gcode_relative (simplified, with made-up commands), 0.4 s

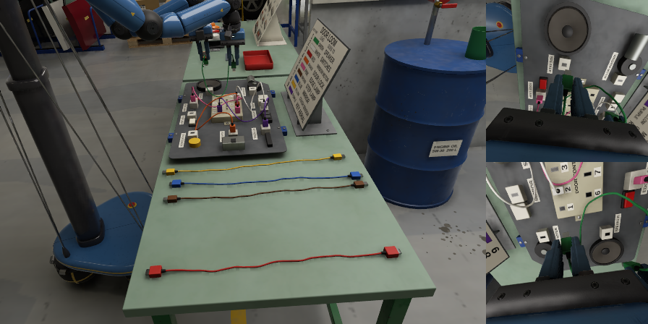R 639 -70 185, 1 5 -100, -97 25 1, 18. L 546 38 186, 7 -5 -100, 96 -26 8, 18. Base. Camera 265 -1398 634, 23 79 -56, 95 -31 -4

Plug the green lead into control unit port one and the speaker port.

T1 G91 G1 X-9.2 Y-29.5 Z-28.6 A19.9 B-4.4 C-0.7 S0.0
T2 G91 G1 X1.0 Y8.4 Z-29.2 A-19.4 B8.4 C-3.3 S0.0
M100 (base) -0.1 0.4 0.0
